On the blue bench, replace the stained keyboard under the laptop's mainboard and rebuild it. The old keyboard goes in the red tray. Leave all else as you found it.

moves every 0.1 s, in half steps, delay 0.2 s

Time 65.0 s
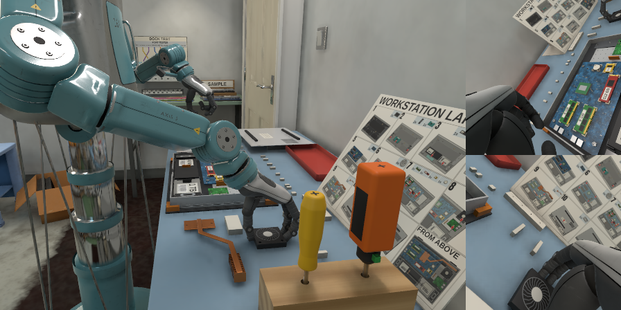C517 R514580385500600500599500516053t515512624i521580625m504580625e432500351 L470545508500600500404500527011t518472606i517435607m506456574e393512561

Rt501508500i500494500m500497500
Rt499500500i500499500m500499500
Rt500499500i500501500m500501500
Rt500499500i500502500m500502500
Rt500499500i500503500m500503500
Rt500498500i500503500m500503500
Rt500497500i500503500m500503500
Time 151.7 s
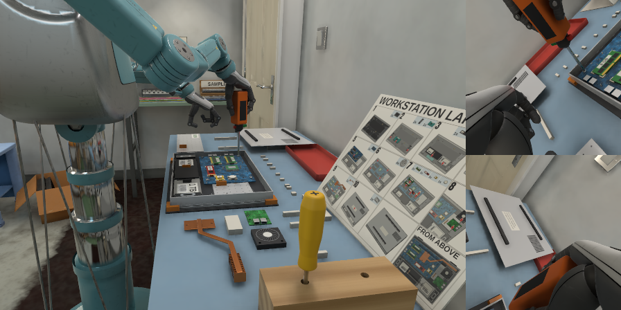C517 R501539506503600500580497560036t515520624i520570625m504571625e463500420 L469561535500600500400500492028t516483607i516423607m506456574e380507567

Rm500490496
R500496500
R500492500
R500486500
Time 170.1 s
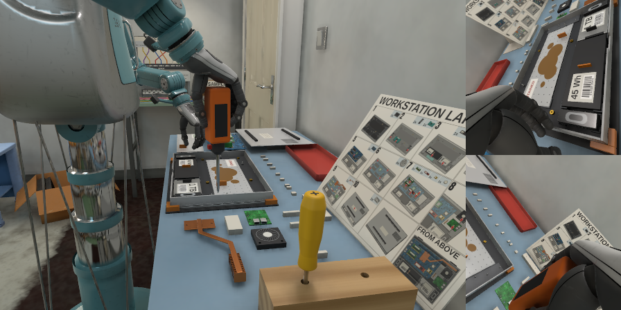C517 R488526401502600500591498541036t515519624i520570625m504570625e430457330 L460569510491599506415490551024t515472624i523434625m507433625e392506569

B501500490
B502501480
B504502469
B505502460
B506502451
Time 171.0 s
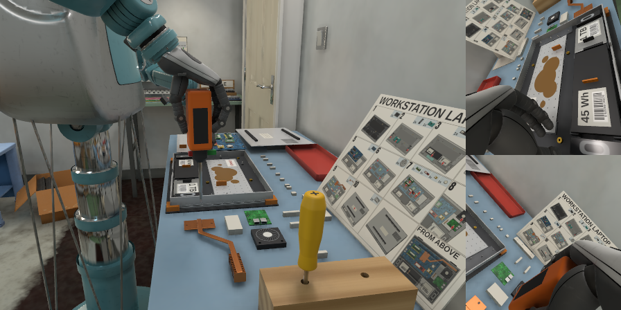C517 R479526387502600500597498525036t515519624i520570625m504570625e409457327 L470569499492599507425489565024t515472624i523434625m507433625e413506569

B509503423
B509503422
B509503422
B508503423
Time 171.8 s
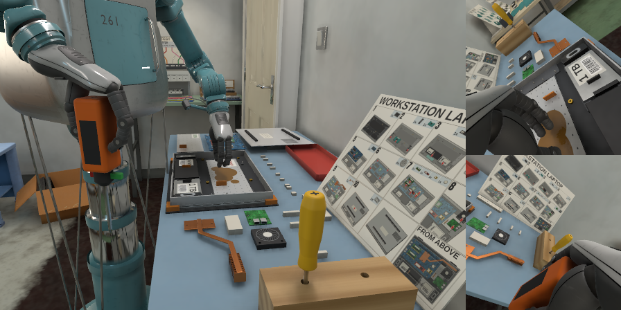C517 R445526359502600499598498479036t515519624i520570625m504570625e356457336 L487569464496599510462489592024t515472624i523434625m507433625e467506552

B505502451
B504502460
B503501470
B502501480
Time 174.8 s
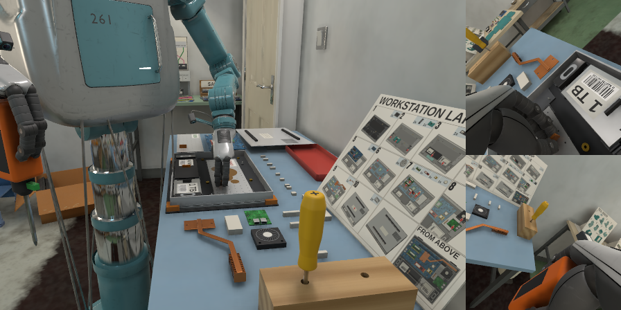C517 R422526351501600499590498456036t515519624i520570625m504570625e330457351 L488576443499599510484490598001t515462624i524447626m507446625e489508532

Lt505464480i495517491m498516489
Lt505462477i495519490m498518488
Li494519490m498518488
Lt505462477i492518491m498518489
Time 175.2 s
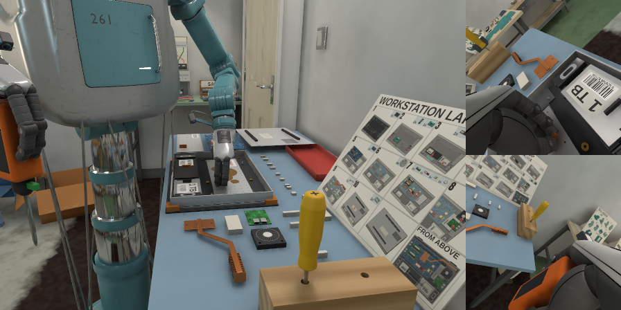C517 R422526351501600499590498456036t515519624i520570625m504570625e330457351 L488576443499599510484489598000t516460624i525448625m507448625e489508532

Li494519491m498518489
Lt506463478
hold
hold
L500492500
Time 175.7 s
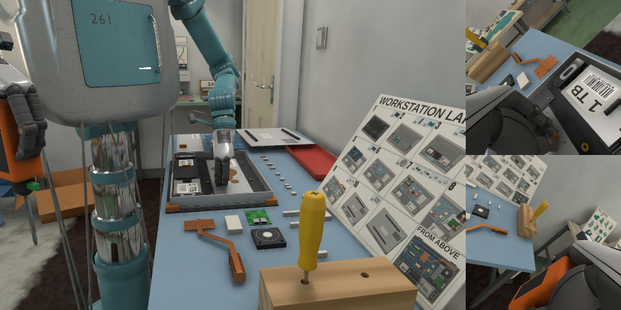C517 R422526351501600499590498456036t515519624i520570625m504570625e330457351 L488576443498599510484490598000t515460623i524448625m506448624e489508532

Rt503529492m501490497 L500484500
L500474500
L500466498
L502456500
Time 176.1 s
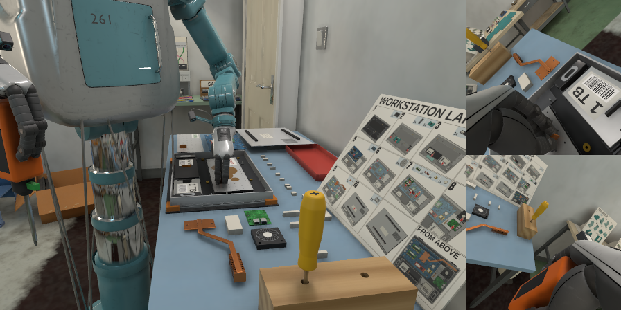C517 R422526351501600499590498456036t515519624i520570625m504571625e330457351 L488574443498599510484490598000t515460623i524448625m506448624e489508532

L502450500
L500452500
L498460500
L500474502
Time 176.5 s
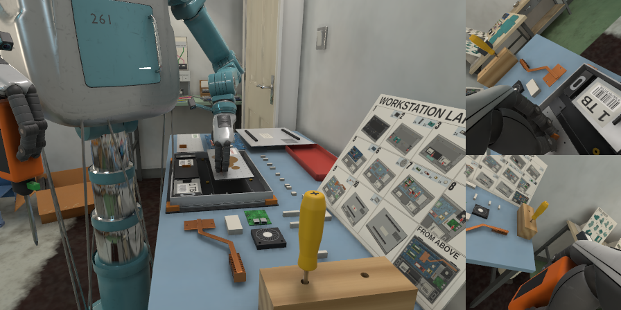C517 R422526351501600499590498456036t515519624i520570625m504571625e330457351 L488564443499599510484490598000t515460623i524448625m506448624e491506533

L500488500
hold
L500498500
hold
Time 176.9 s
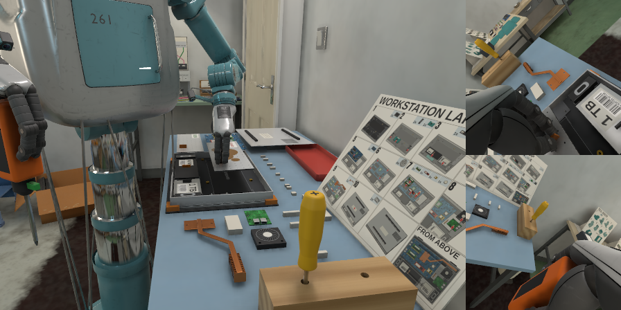C517 R422526351501600499590498456036t515519624i520570625m504571625e330457351 L488560443498599510484490598000t515460623i524448625m506448624e493504534

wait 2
L514500505
L529500514
L551500523502500500500
L564502530
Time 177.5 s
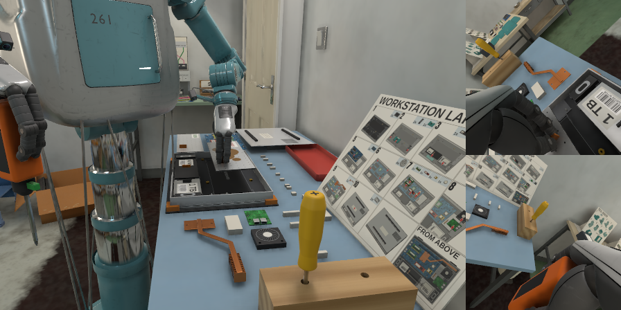C517 R422526351501600499590498456036t515519624i520570625m504571625e330457351 L490560443499599510484490598000t515460623i524448625m506448624e493504534

L580504537
L585504542
L589502542500502502500
L589502542
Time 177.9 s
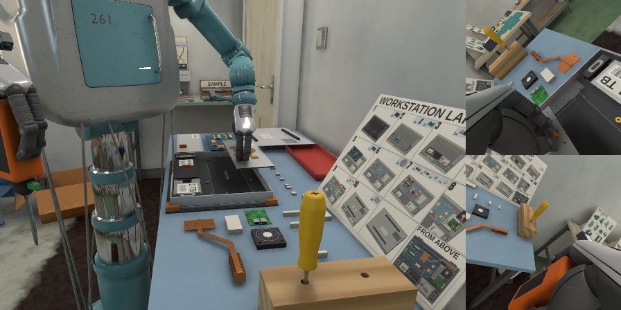C517 R422526351501600499590498456036t515519624i520570625m504571625e330457351 L504561450498599511484489598000t515460623i524448625m506448624e499496539

L589502542
L589502542
L589502544502500500500
L589504544
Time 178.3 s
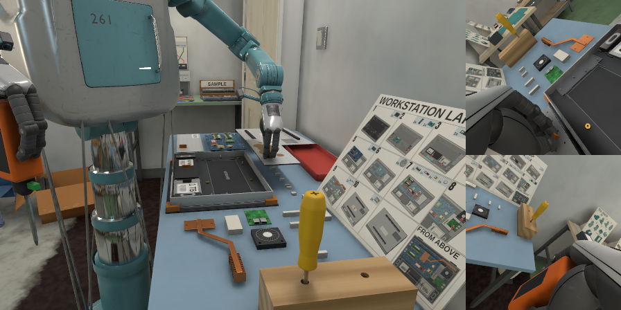C517 R422526351501600499590498456036t515519624i520570625m504571625e330457351 L523561459497599510485489598000t515460623i524448625m506448624e505486543

L589504542
L590502540
L589502542
L585504542502502500500
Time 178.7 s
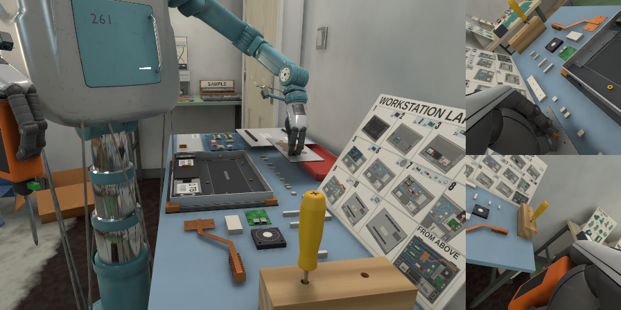C517 R422526351501600499590498456036t515519624i520570625m504571625e330457351 L542562468497599511485489598000t515460623i524448625m506448624e508482542

L578502537
L566502530
L549502523
L529502514
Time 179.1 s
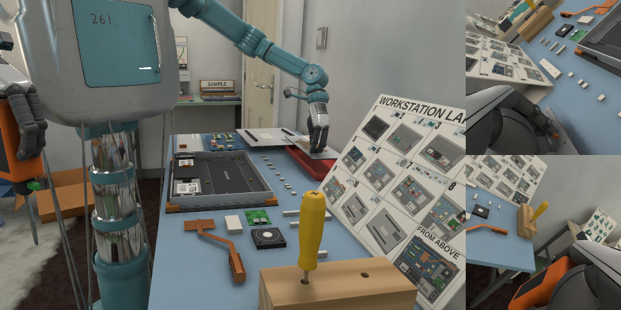C517 R422526351501600499590498456036t515519624i520570625m504571625e330457351 L557563475496599511486489598000t515460623i524448625m506448624e510484538

L516500507
L510498505
hold
hold
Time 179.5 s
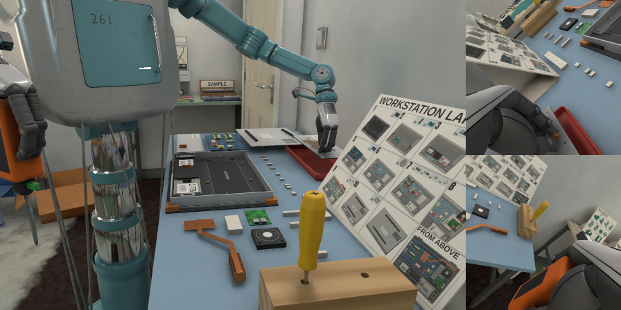C517 R422526351501600499590498456036t515519624i520570625m504571625e330457351 L565563478497599511486489598000t515460623i524448625m506448624e512485534

hold
L498516502
L494532502
L494544500
L496544500
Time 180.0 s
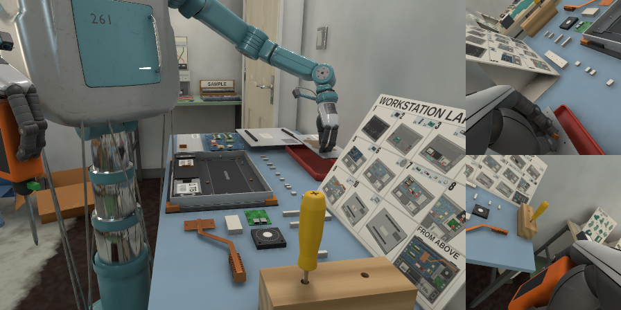C517 R422526351501600499590498456036t515519624i520570625m504571625e330457351 L565564479497599511486488598000t515460623i524448625m506448624e512486533

L498544500
L498540500
L500532500
L500522500
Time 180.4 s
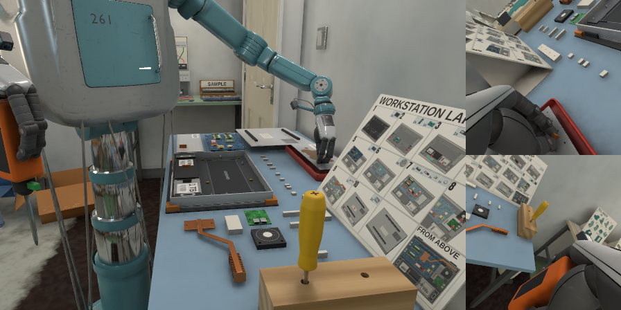C517 R422526351501600499590498456036t515519624i520570625m504571625e330457351 L564572479497599511486488598000t515460623i524448625m506448624e510491528

L500512500
Lt505463478i495520490m498517490
hold
hold
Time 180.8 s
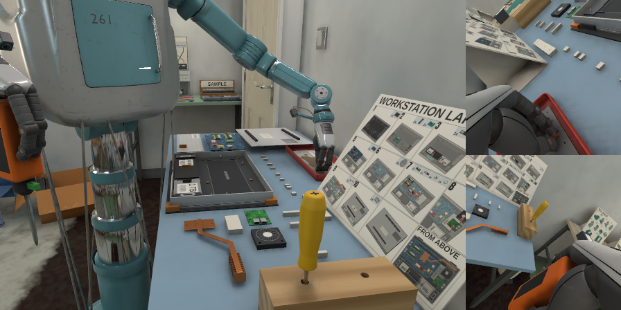C517 R422526351501600499590498456036t515519624i520570625m504571625e330457351 L564578479497599511486488598000t515460623i524448625m506448624e510493525

L500500502500502502500t502480491i498510495m499509495
Lt501500500i501500500m499500500
Lt500501500i500499500m500499500
Lt500501500i500498500m500498500
Lt500501500i500498500m500498500
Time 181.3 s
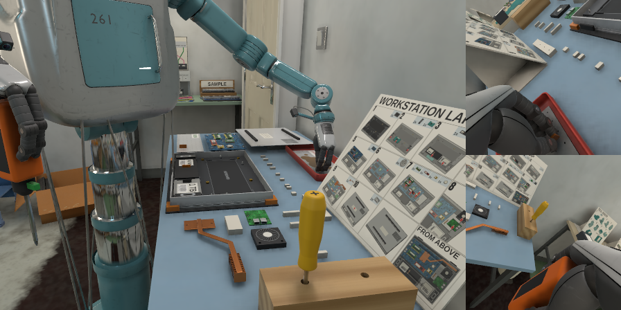C517 R422526351501600499590498456036t515519624i520570625m504571625e330457351 L564578479496599511487489599000t515461624i524448625m507448625e510493524

Lt500501500i500497500m500497500
Lt500508500i500489500m500491500
Lt500510500i500484500m500489500
Lt500508500i500484499
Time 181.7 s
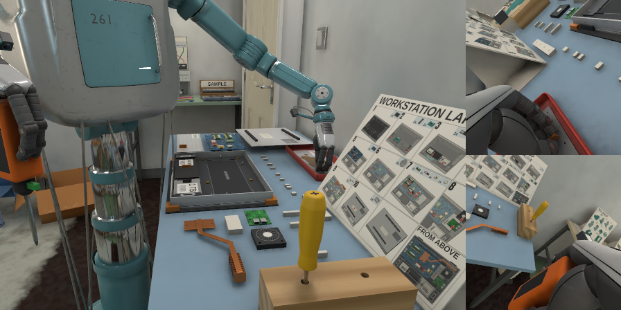C517 R422526351501600499590498456036t515519624i520570625m504571625e330457351 L564578479496599511487488598004t515464624i524445625m507444625e510493524

Li500488500
Li500492500m500498501
Li500496501
L500492500i500498501
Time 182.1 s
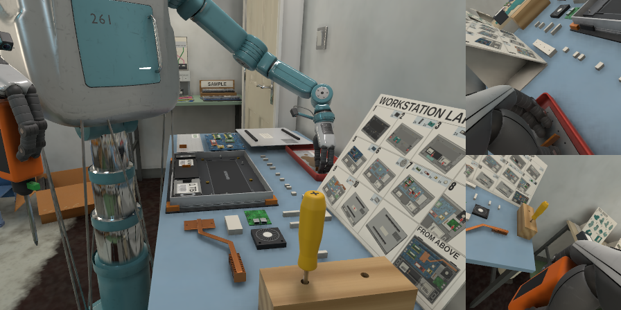C517 R422526351501600499590498456036t515519624i520570625m504571625e330457351 L564578479496599511487488598025t515472624i523430624m507435625e510493524

L500476500i501500501m500498501
L500458500i501505500m500499500
L500448500i500506501
L494444500500502500500i500505500
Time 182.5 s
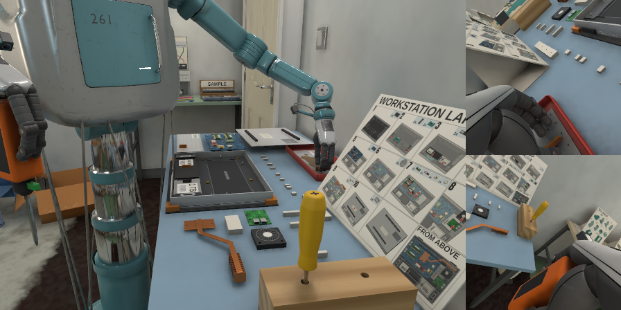C517 R422526351501600499590498456036t515519624i520570625m504571625e330457351 L564575479496599511487488598027t515473624i524427625m507433626e510492526

L482444497500506500500m500501500e503460542
L458456493500514500500
L435476490498526500500
L417494487498534500500
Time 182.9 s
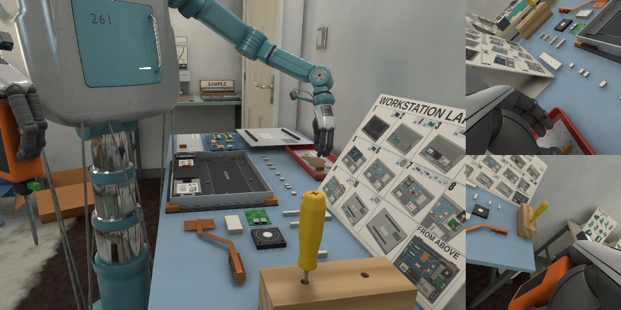C517 R422526351501600499590498456036t515519624i520570625m504571625e330457351 L562563478497599512490488599024t515473624i524433625m507433625e511486534

L413500484498536502500
L411502484500536502500
L411502484500536500500
L409502484498536500500
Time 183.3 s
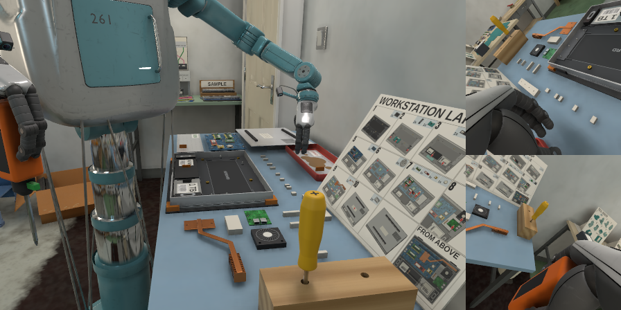C517 R422526351501600499590498456036t515519624i520570625m504571625e330457351 L545562475500599511513489598024t515473624i524433625m507434625e509481541

Rt504529492 L411502484498536500500
L411502484500534502500
L411502484500534502500
L411500484498536500500
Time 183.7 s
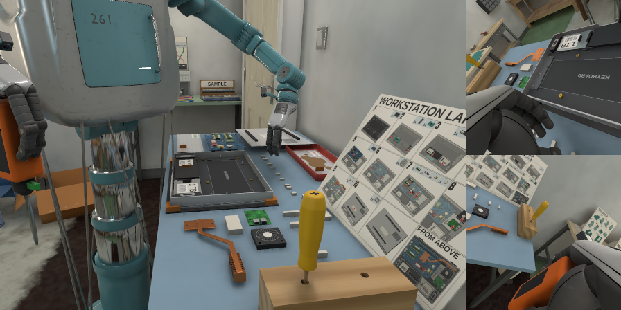C517 R422526351501600499590498456036t516519624i520570625m504570625e330457351 L526562472504599510538489592024t515473624i524433625m507434625e507480544

L413500484498536500500
L425502487500530500500
L447502490500520500500
L468500494500512502500
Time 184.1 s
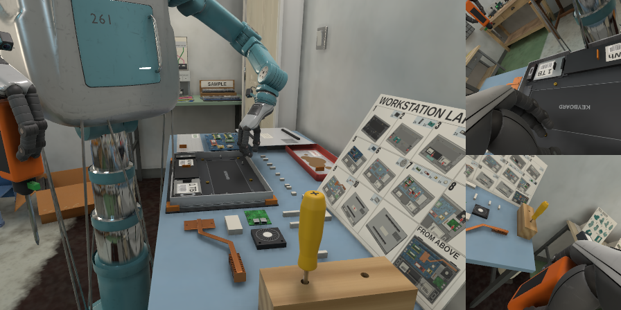C517 R422526351501600499590498456036t517519624i520570625m504570625e330457351 L507562469506599508560489579024t515473624i524433625m507434625e506482545

L484500497500506502500
L494500500
Rt501529492 L498500500
hold
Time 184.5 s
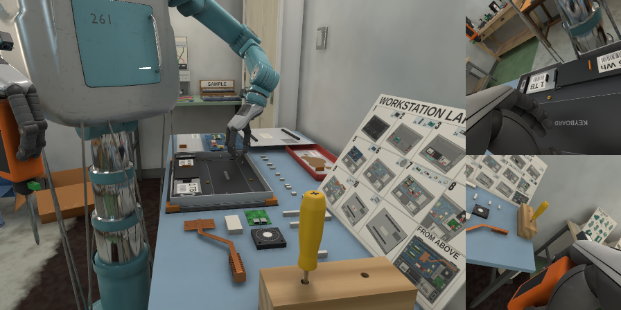C517 R422526351501600499590498456036t517519624i520570625m504570625e330457351 L502562467507599508566490574024t515473624i524433625m507434625e506484544

hold
hold
B500500503
B499500510
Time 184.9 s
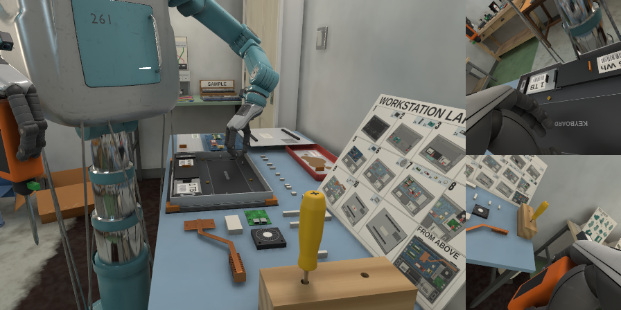C517 R422526351501600499590498456036t516519624i520570625m504570625e330457351 L501562467506599508566490574024t515473624i524433625m507434625e506484544

B498499519
B496498530
B495497540
B494497549
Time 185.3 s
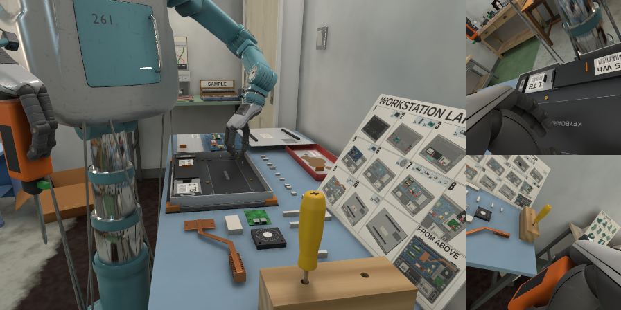C517 R426526352501600499591498459036t516519624i520570625m504570625e333457348 L500562471506599508563490577024t515473624i524433625m507434625e503484547

B494497557
B493497564
B493496569
B492495573
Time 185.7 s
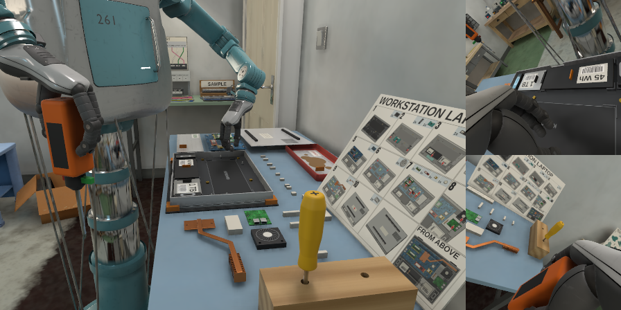C517 R438526356501600499596498472036t516519624i520570625m504570625e348457339 L496562484505599509552490585024t515473624i524433625m507434625e487484560

B491495576
B491495578
B492495579
B492496577
